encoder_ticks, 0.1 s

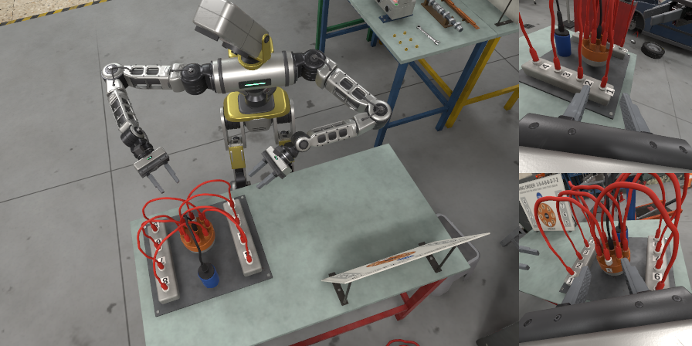R joints 78 103 -84 123 -56 24 -39, 432 -330 220, 74 51 -43, 57 -82 0, 50. L joints 72 44 -89 125 -138 27 35, 410 -37 155, 38 -83 -42, -91 -41 0, 50. Torso joints 375. Base. Camera 1141 -18 1275, -56 0 -83, 9 99 -7
2932,3224,1095,3449,1414,2317,1603,50,2870,2553,1034,3466,473,2351,2446,50,375,0,0,2048

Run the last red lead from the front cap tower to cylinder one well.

2982,3302,1070,3460,1508,2381,1505,50,2904,2639,1011,3526,519,2323,2418,50,375,0,0,2048
